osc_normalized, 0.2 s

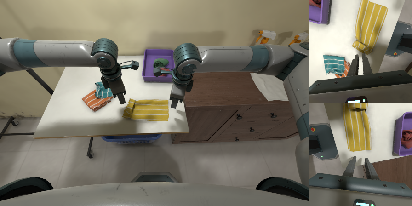R 480 -92 930, 11 0 -99, 96 -26 10, 34. L 493 152 926, 5 1 -100, -92 -39 -5, 14. Base. Head 0 56. Camera 127 0 1445, 56 0 -83, 0 -100 0

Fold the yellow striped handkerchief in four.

[0.000, 0.000, 0.000, 0.000, 0.000, 0.000, 0.46, 0.020, -0.057, -0.024, -0.009, 0.023, 0.214, 0.85, 0.000, 0.000, 0.000, 0.000, 0.000]
